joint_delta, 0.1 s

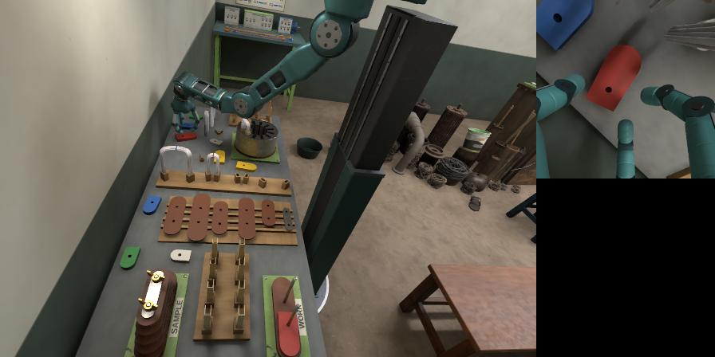R joints 30 34 60 -27 -63 -141, 516 -312 65, -5 -2 -100, -42 91 0, 57, tips 0 -56 153, 24 14 153, -24 14 153. Torso joints 761. Base. Camera 312 735 699, -15 -76 -64, -99 6 16

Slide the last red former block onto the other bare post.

R501508420482564537500t500500500i500500500m500500500 B500500500
